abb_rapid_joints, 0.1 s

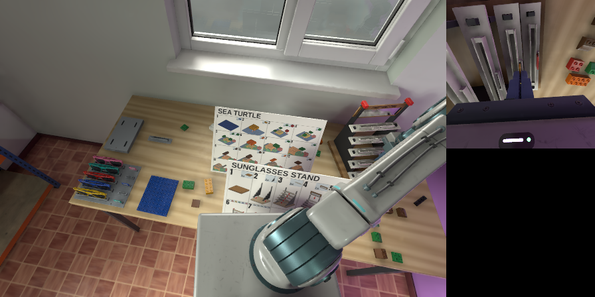R joints 58 65 5 70 -1 52 -149, 422 -490 108, -2 13 -99, -100 -8 1, 1. Torso joints 596. Base. Head 0 57. Camera -7 149 871, 54 0 -84, -1 -100 0
MoveAbsJ [57.6,65.0,4.9,70.1,-1.4,51.6,-148.9], vmax, fine, tool0;
g_MoveTo 1.2;
Set_torso [596.2];
Set_base [0.0,0.0,0.0];
Set_head [-0.3,57.2];

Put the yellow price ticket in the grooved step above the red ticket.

MoveAbsJ [58.0,65.4,5.2,69.9,-1.3,51.2,-149.3], vmax, fine, tool0;
g_MoveTo 0.3;
Set_head [-0.4,57.2];
